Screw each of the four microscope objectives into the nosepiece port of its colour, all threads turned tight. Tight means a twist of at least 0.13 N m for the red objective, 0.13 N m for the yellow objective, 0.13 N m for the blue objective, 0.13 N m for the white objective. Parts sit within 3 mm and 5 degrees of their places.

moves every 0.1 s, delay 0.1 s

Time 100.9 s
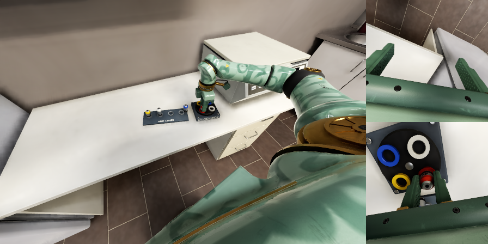C552 R527616363500600500507500400023e592557330 L377568237500600500417500444110e391501167 E466552

R499500499501553500500
R499500499501533500500
R499499499500513500500
hold
hold
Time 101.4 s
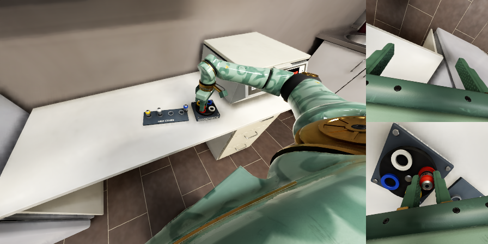C552 R527616363500600500447500415023e592559329 L377568237500600500417500444110e391501167 E466552

R499499499500491501510
R499499499500481501508
R500500500500465500500
R500500500500451500500
R500499500500445500500
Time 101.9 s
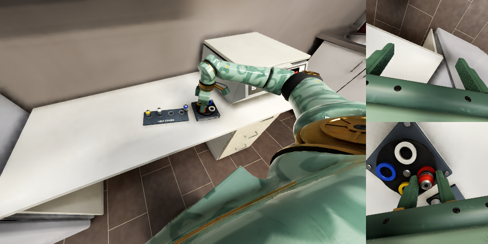C552 R527616363500600500482500402031e592559330 L377568237500600500417500444110e391501167 E466552

R500499500500443500500
R500500499499444500500
R501500500499444500500
R501499500500444500500
R500499500500443500500
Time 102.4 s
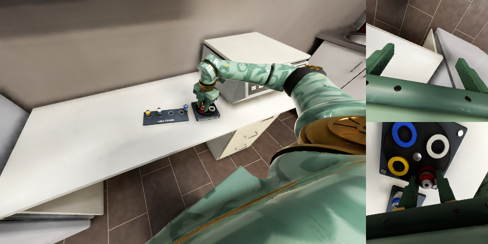C552 R527616363500600500576500435031e592555331 L377568237500600500417500444110e391501167 E466552

R500500499500444500500
R500500500500444500500
R500499500500444500500
R500499500499443500500e500491502
R500499499499443500500
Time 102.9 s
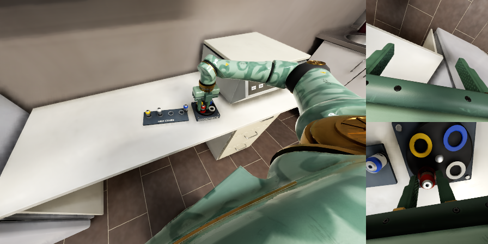C552 R527616363500600500594500533031e592552331 L377568237500600500417500444110e391501167 E466552

R501499500500444500500
R501500500500443500500
R500499500499443500500
R500499499499443500500
R500500500500443500500
